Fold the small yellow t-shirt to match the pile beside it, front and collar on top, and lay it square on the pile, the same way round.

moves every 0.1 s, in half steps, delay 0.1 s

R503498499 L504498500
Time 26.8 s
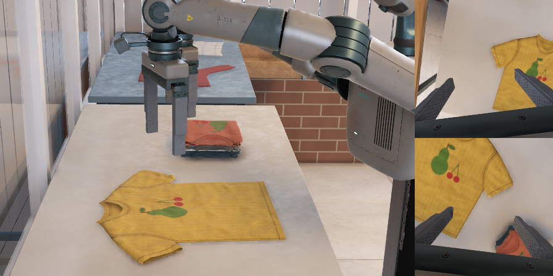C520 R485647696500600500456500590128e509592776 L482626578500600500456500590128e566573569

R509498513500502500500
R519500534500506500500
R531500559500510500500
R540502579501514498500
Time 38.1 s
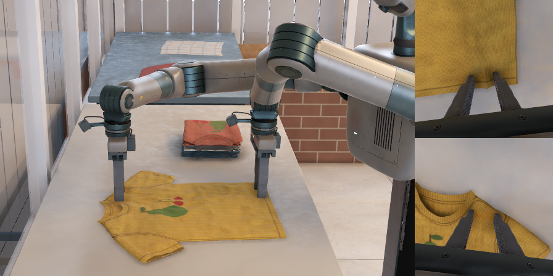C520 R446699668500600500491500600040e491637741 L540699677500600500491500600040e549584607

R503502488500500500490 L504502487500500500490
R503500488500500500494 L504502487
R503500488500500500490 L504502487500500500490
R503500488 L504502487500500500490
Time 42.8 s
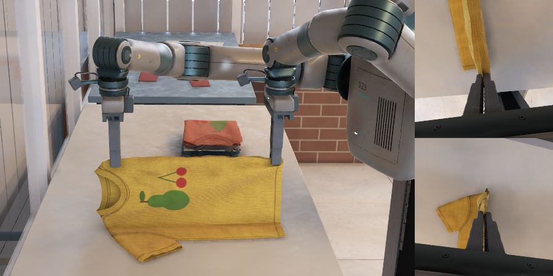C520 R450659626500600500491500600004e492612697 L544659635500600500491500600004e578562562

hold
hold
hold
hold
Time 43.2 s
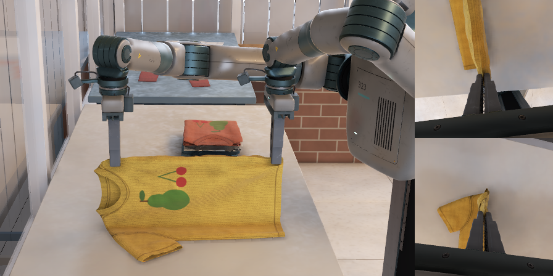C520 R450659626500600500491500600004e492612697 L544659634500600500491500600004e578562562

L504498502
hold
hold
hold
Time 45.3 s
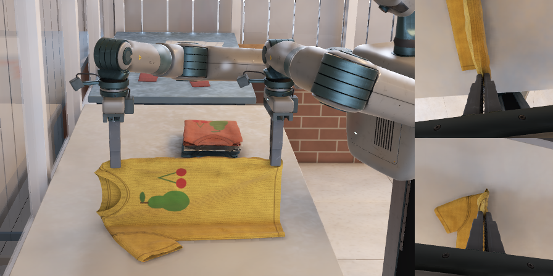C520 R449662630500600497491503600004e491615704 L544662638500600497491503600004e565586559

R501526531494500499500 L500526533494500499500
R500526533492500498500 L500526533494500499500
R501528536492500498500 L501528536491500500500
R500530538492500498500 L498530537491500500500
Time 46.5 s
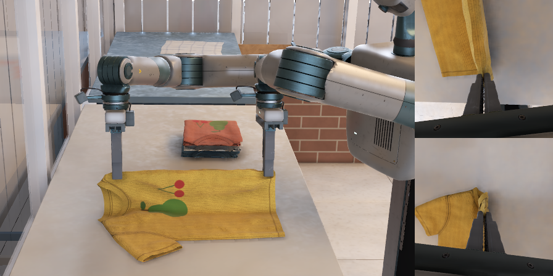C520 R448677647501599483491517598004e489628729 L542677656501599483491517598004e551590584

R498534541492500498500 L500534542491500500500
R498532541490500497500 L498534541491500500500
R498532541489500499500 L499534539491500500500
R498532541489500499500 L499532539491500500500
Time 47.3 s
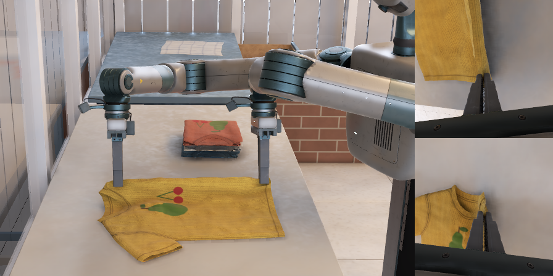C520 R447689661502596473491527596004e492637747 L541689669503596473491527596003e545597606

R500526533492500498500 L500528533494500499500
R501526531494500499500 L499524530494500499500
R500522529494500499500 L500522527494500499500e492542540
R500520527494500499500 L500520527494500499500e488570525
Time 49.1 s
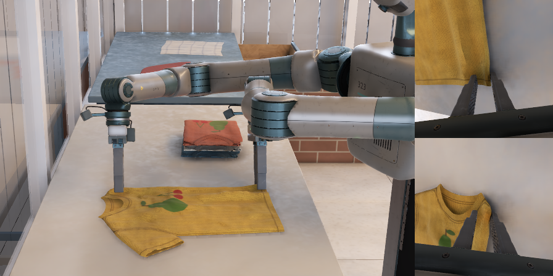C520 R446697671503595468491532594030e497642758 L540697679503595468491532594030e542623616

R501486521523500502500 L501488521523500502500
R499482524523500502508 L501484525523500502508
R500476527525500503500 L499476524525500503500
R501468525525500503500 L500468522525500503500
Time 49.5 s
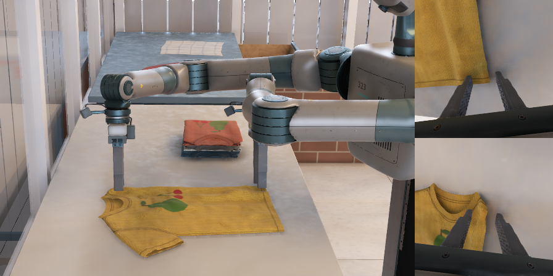C520 R445695674502598482491518598050e494637754 L540695683502598482491518598050e542625610

R501456516523500502500 L501456516523500502500
R502446505521500501500 L502446505521500501500
R504440491519500502500 L503442490517500502500
R506442478514500502500 L504444478515500501500
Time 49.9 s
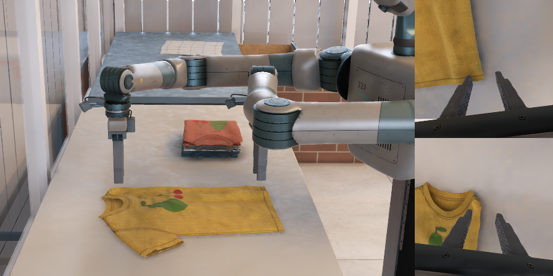C520 R445688677501600494491506599050e492632749 L540688685500600495491505599050e542623603

R506458478511500501500 L506460478
R504476487
L503490495
hold
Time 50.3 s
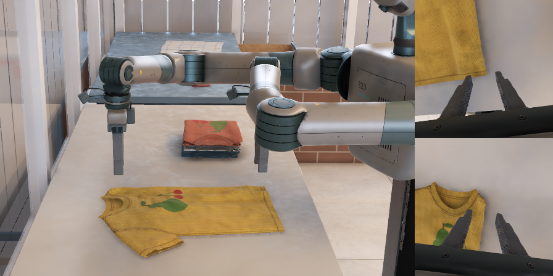C520 R446682674500600500491500600050e491629744 L540682683500600500491500600050e543622599

hold
hold
hold
hold
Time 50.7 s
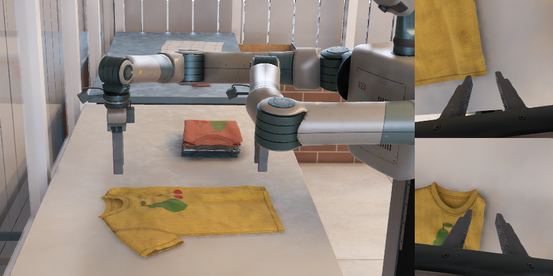C520 R446682674500600500491500600050e491629744 L540682682500600500491500600050e543622598

hold
hold
R506488469 L506490469
R509480440 L510480438
R513476409 L511478408
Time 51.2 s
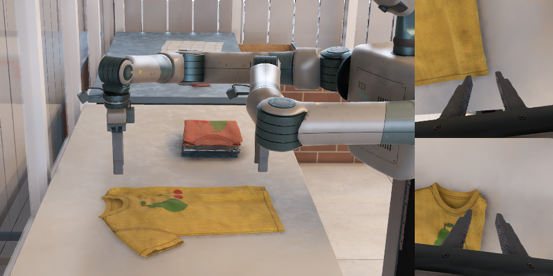C520 R446681670500600500491500600050e490628741 L541681679500600500491500600050e544621595

R514482392 L512482392
R514490387 L512492386
R515500385 L513500384
R513510389 L514512387
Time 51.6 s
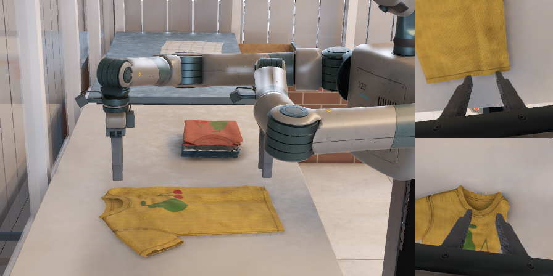C520 R448679653501600500491500600050e489627725 L542679661500600500491500600050e548621577

R513520393499500502500 L513520393
R513528404 L513530404
R510534418 L510534418
R509534440 L509534440
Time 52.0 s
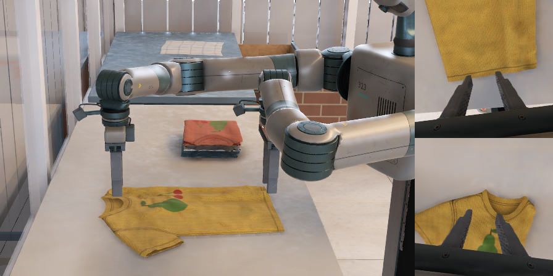C520 R449683638500600500491500600050e489627714 L543683647500600500491500600050e554623565

R506532459 L506532459
R504520478 L504522478
R503510490 L503512490
hold
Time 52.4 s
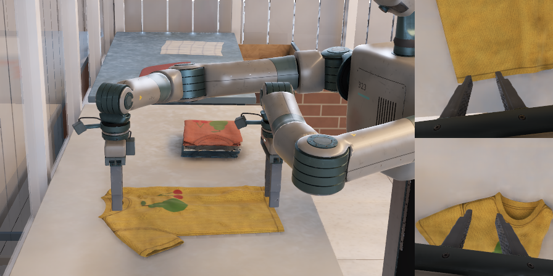C520 R450688632500600500491500600050e490630706 L544688640500600500491500600050e558628557

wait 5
L502498501
hold
hold
R504516500 L502516501
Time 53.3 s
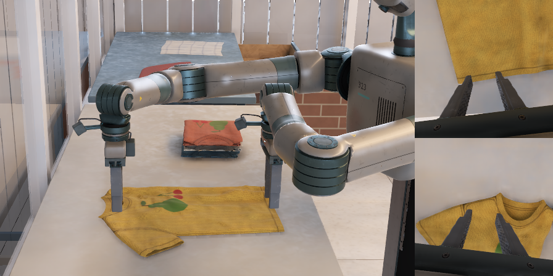C520 R450688631500600500491500600050e490630706 L544688640500600500491500600050e558628557

R504534500 L503534499
R504546500 L503544499
R504544500 L504544497
R504536500 L504536497
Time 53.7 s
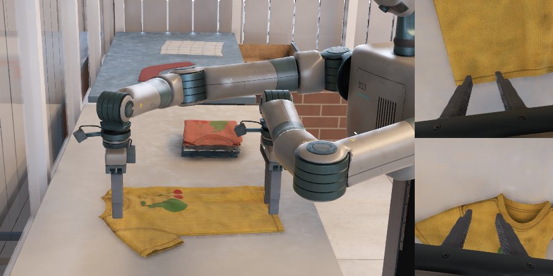C520 R450693631500600500491500600050e490632706 L544693640500600500491500600050e559631557

R504530500 L505530498
R504522500 L504522500
R503516499 L503516499
R503508499 L502510501
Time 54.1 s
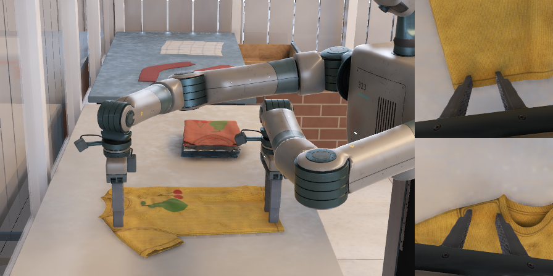C520 R450699631500600500491500600050e491636706 L544699640500600500491500600050e559635557

R503506499 L502506501
L502504501
R502502501500500500490 L502504501500500500491
R503502504500500500490 L501504503
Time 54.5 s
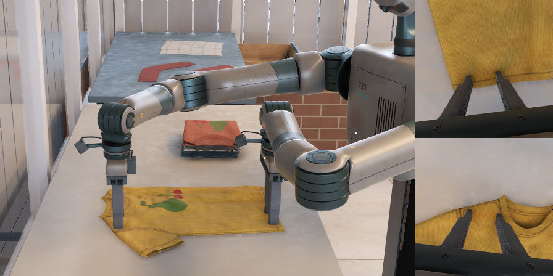C520 R450699631500600500491500600050e491636706 L544699640500600500491500600041e559635557

R502502505500500500490 L502502505500500500493
R502502510500500500495 L500502509
R501502512500500500490 L501502512500500500493
R500502513 L501502512
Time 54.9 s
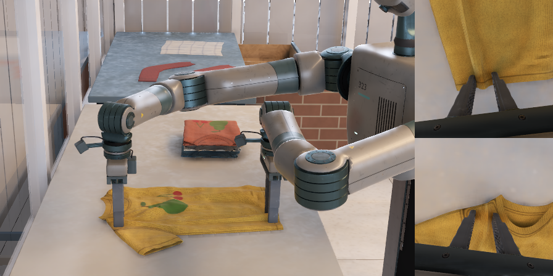C520 R450699632500600500491500600030e491636707 L544699641500600500491500600027e559635558

R500502513500500500490 L501504512500500500493
R500502513500500500490 L501504512
R501502512500500500494 L501502512500500500493
R500502513 L501502512
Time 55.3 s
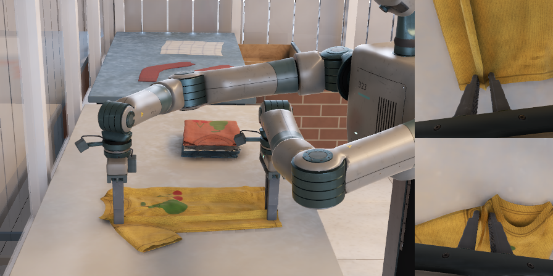C520 R450699634500600500491500600014e490636709 L544699642500600500491500600013e558636559

R500502513500500500494 L501502512500500500495
R500502513 L501502512
R501502512 L501502512
R502502510 L502504510
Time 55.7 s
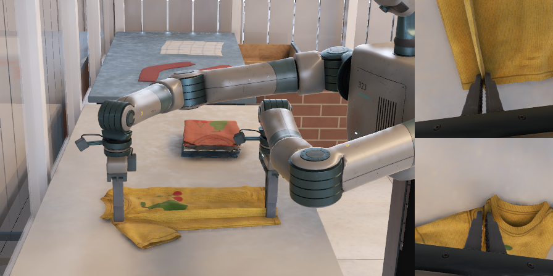C520 R450699635500600500491500600007e490636711 L544699644500600500491500600007e557636561

hold
hold
L502502501502500501495
hold
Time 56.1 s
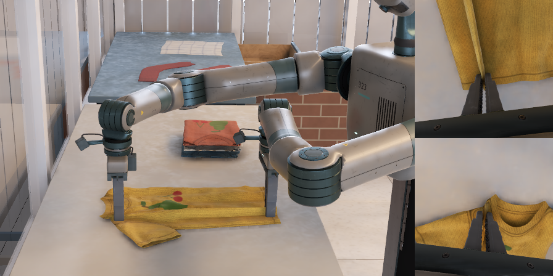C520 R450699636500600500490500600007e490636711 L544699645500600499491501600007e556636562

hold
hold
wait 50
R502492505 L502494505
R502484510 L503486508
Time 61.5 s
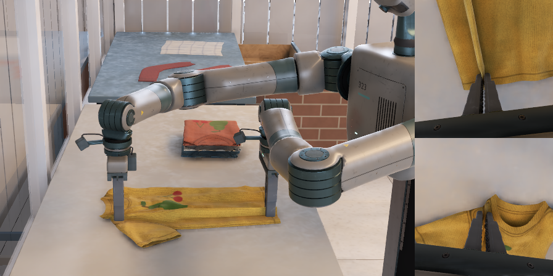C520 R450699636500600500490500600007e490636712 L544699645500600500491500600004e557636561

R499474515 L502476514
R499466520 L502470519
R499460524 L499464524
R500458529 L500460529
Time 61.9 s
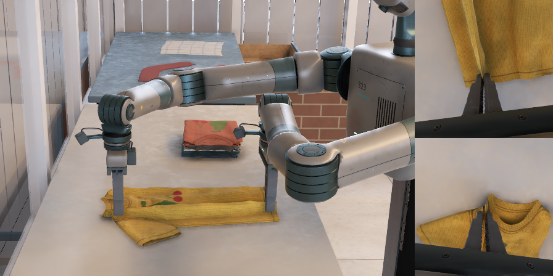C520 R449695639500600500491500600007e490634714 L544695648500600500491500600004e555633564

R500458533 L498458532
R499456535 L501456536
R500452538 L499454539
R498450541 L500450542
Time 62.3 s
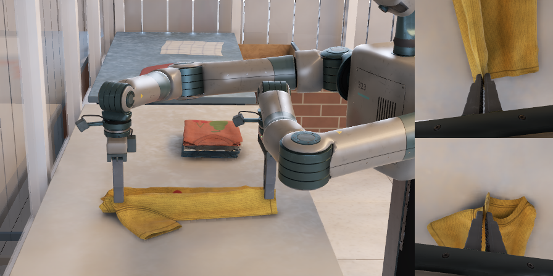C520 R449688645500600500491500600007e489631720 L543688653500600500491500600004e552628569

R498448546 L498450546
R498448550 L499450548
R498448550 L498448550
R498448550 L500448551
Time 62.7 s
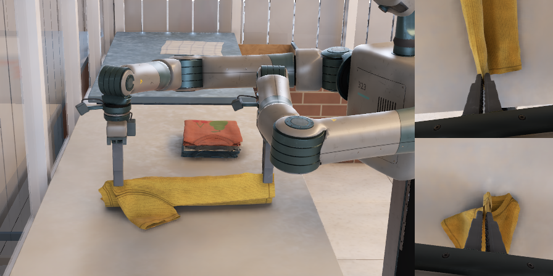C520 R448681651500600500491500600007e489628724 L542681660500600500491500600004e549624575

R497448552 L497448552
R497448552 L499450553
R497448552e504460538 L499452553e488448552
R498452550e504460538 L500452551e494434546
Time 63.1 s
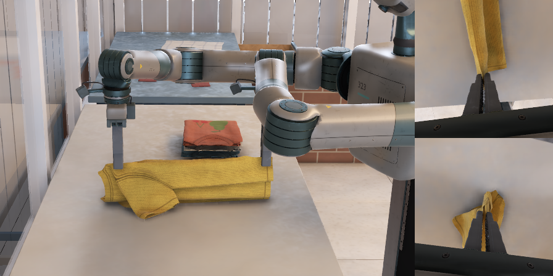C520 R447673660500600500491500600007e489624731 L542673668500600500491500600004e546618584

R498454550e506462534 L498454550e495432547
R499456548e507464532 L499458548e495450547
R499458544e506462529 L498460546
R498462541e507466528 L500464542
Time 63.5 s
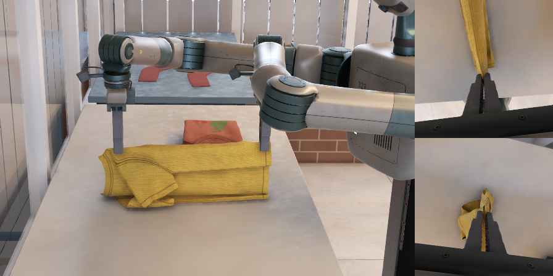C520 R447666668500600500491500600007e490618738 L541666677500600500491500600004e545608592

R500466538 L498466537
R500470533 L501472531
R500478522 L501480521
hold
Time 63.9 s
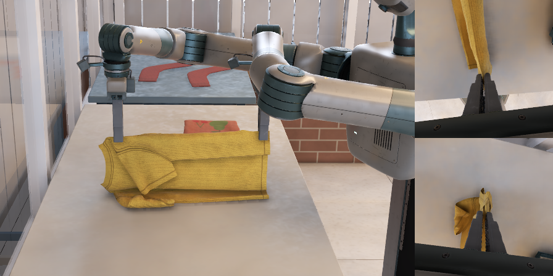C520 R446661674500600500491500600007e491612744 L541661683500600500491500600004e545603599

hold
hold
hold
hold
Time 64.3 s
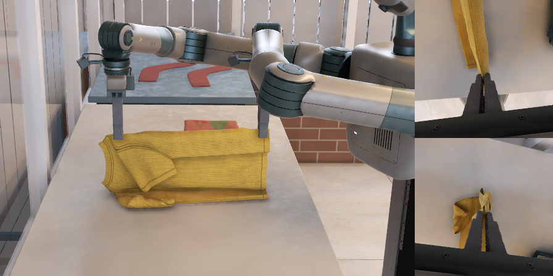C520 R446660675500600500491500600007e491612744 L541660683500600500491500600004e545603599

hold
hold
L503498499
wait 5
R503502493502500501500 L503504493
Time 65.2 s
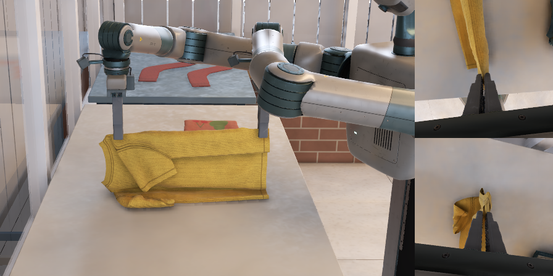C520 R446660675500600500491500600007e491612744 L541660684500600500491500600004e545603599

R504508487504500500500 L504508487502500501500
R505514480506500501500 L504514482504500500500
R506518478506500501500 L504518478506500501500
R505520476508500502500 L505520476509500500500
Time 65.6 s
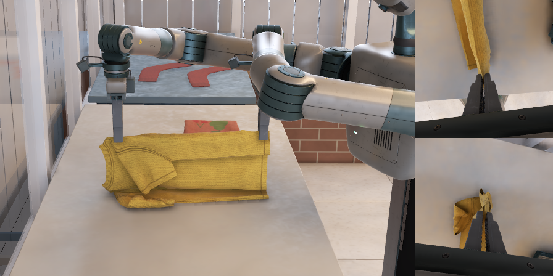C520 R446662672500600502491498600007e491613741 L541662681500600502491498600004e545605596

R506520474508500502500 L506522474509500500500
R505522471508500502500 L507524472509500500500
R506524469508500502500 L506526469508500502500
R507526468509500500500 L507528468508500502500
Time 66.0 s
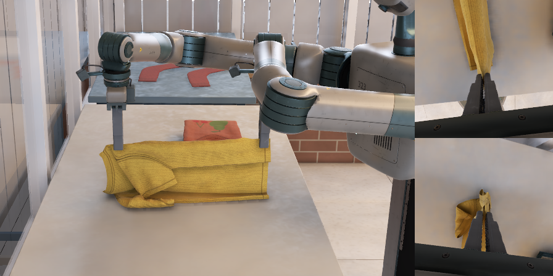C520 R446666668499600507491493599007e490614735 L541667677500600507491493599004e546610588

R506528465511500501500 L506528465510500503500
R506528465511500501500e496500447 L507528463511500501500
R507530463510500503500e497488445 L507530463511500501500
R507530463510500503500 L507530463511500501500
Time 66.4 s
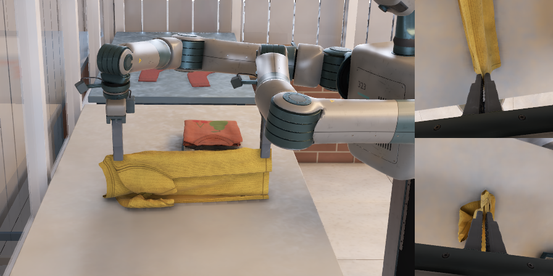C520 R447671663499599512491488599007e489615730 L541671672499599512491488599004e547614582

R507530463510500503500 L508532464511500501500
R505530462511500501500 L507532463513500502500
R506532461513500502500 L506532461513500502500
R506532461513500502500 L506532461513500502500
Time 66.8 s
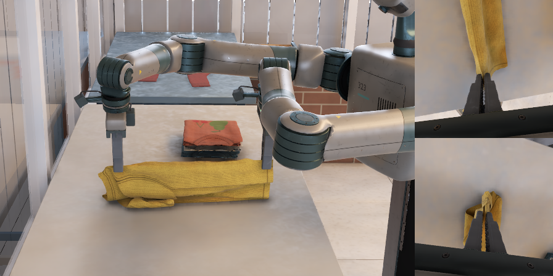C520 R447676657499598518491482598007e489614721 L542676666498598518491482598004e550621572

R507532461512500503500 L506534461511500501500
R507532463512500503500 L507534461511502501500
R507532461510500503500 L507534461511500501500
R507532461510500503500 L507532461513500502500
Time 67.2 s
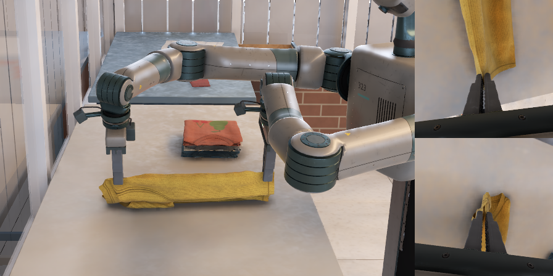C520 R448682651498597525491475597007e490616711 L543682660498597524491476597004e555628562

R505530462511500501500 L507532463513500502500
R506530465511500501500 L507530463511500501500
R506530465511500501495 L506530465511500501500
R506528465510500503500 L505528467511500501500
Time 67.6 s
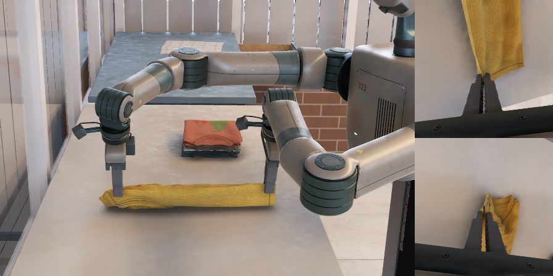C520 R449688644498595531491469595005e491619698 L543688653497595531491469595004e564637551

R507526468510500503500 L504528469511500501500
R506524469510500503500 L506526469509500500500
R505524471508500502500 L505524471508500502500
R506522474508500502500 L506522474508500502500
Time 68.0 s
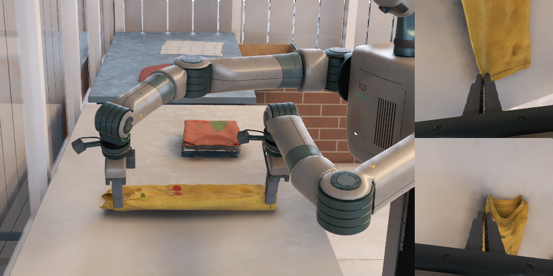C520 R449692639497593536492464593005e494622689 L544692648497593536491464593004e570643544

R505520476508500502500 L505520476508500502500
R505518480 L504518478506500501500
R504516482505498503500 L504516482506500501500
L503510488
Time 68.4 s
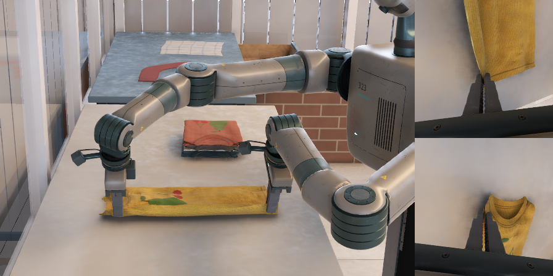C520 R449695636497592539492461592005e496624682 L544695644496592539492461591004e575646540

L503506495
R503500499502500501500
hold
hold
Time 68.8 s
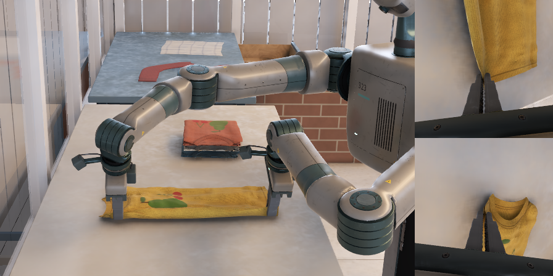C520 R450697634496591541492459591005e498625679 L544697643496591541492459591004e578648538

hold
R503496499494500499512 L502496496494500499513
R503494495487500498525 L502496492487500498526
R503492490481500498500 L503494488483500498500
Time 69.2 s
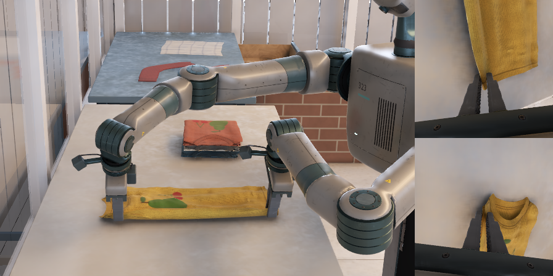C520 R450696634496592538491461592030e497625681 L544696642496592538492462592030e577646539

R503490484477500498512 L502492486479500499512
R503486479475500497500 L502486481474500499500
R505482476470500497508 L504484478470500497508
R505476476470500497500 L503476475470500497500
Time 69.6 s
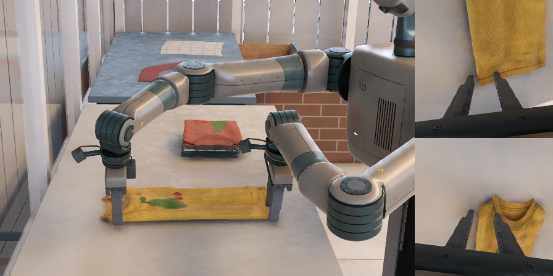C520 R450695631497597526491474596050e495624687 L545695639498597526491474596050e571640542

R504468478469500496500 L503468475470500497500
R504456482470500497500 L504456482470500497500
R504446491472500498500 L503446488472500498500
R503440499477500498500 L503442499474500499500
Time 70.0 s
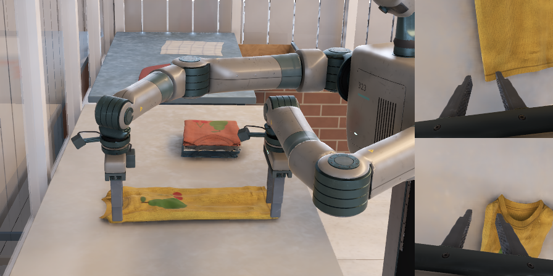C520 R450689627499600510491490599050e492622696 L545689636499600510491490599050e565630548

R503442508479500499500 L501442507479500499500
R501456507 L501458507
R502476505 L502476505
hold
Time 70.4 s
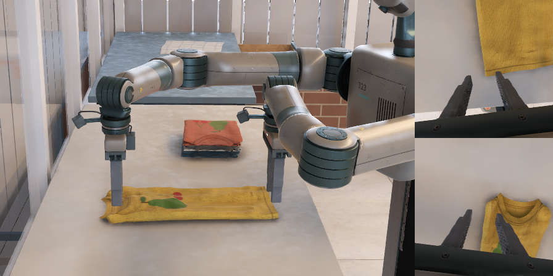C520 R450682628499600500490500600050e490619703 L545682637500600501491499600050e561621554

hold
hold
hold
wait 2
R502498501
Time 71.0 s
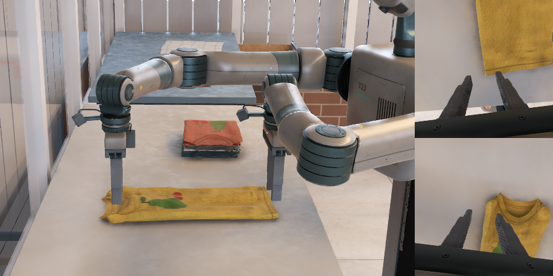C520 R450681628500600500490500600050e490619704 L545682637500600500491500600050e560621554

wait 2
R505496513500508500506 L498498499499508502506
R510494525501516498500 L494496499499516502500
R514492536499524497500 L487494500499524502500
R519492540499528497500 L480492499499528502500
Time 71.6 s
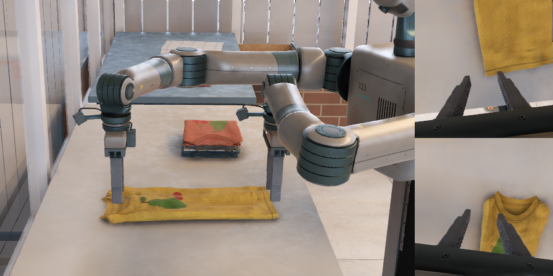C520 R451681631500600500497500600056e490619707 L544681637499600500498500600056e560621554

R522492546499532497500 L476492499499532502500
R525492550499534497500 L472492498499534502500
R530492554499538497500 L470492499501538503500
R533492556499540497500 L465492499501540503500
